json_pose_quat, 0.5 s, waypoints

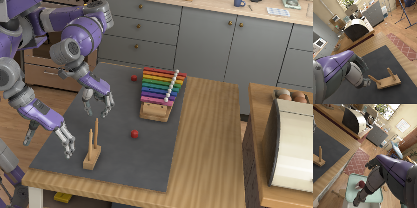R 388 -434 1097, 0 0 -100, 100 0 0, 96, tips 15 -12 123, 21 106 124, 4 106 125, -13 107 122. L 442 -146 1049, 0 0 -100, -98 -21 0, 26, tips 15 -27 124, 24 -67 125, 6 -67 125, -10 -41 66. Base. Camera 723 -1346 1767, -7 88 -48, 98 14 12
{"right": {"position": [0.388, -0.434, 1.097], "rotation": [0.000, 0.707, 0.707, 0.000], "gripper": 0.096, "thumb": [0.015, -0.012, 0.123], "index": [0.021, 0.106, 0.124], "middle": [0.004, 0.106, 0.125], "ring": [-0.013, 0.107, 0.122]}, "left": {"position": [0.442, -0.146, 1.049], "rotation": [0.002, -0.777, 0.630, 0.000], "gripper": 0.026, "thumb": [0.015, -0.027, 0.124], "index": [0.024, -0.067, 0.125], "middle": [0.006, -0.067, 0.125], "ring": [-0.010, -0.041, 0.066]}, "base": [0.000, 0.000, 0.000]}

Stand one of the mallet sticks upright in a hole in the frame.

{"left": {"position": [0.442, -0.149, 1.006], "rotation": [-0.001, -0.777, 0.630, -0.003], "gripper": 0.017, "thumb": [0.015, -0.032, 0.124], "index": [0.024, -0.062, 0.125], "middle": [0.006, -0.062, 0.125], "ring": [-0.010, -0.041, 0.065]}}
